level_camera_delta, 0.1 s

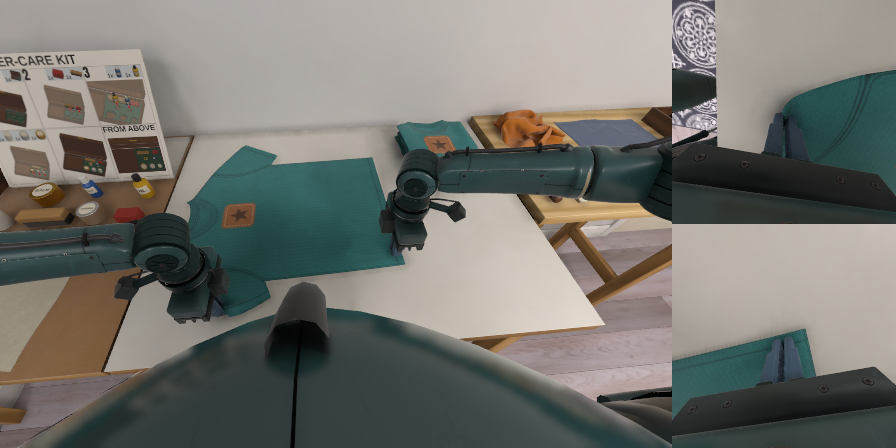R 129 501 330, 0 100 -1, 9 -1 -100, 4. L -222 503 201, 0 100 -1, -9 1 100, 6. Base. Head -6 52. Camera 1298, 0 78 62, 100 0 0

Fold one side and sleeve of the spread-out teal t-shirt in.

R500501500500500500496 L500501500500500500502 B500500500
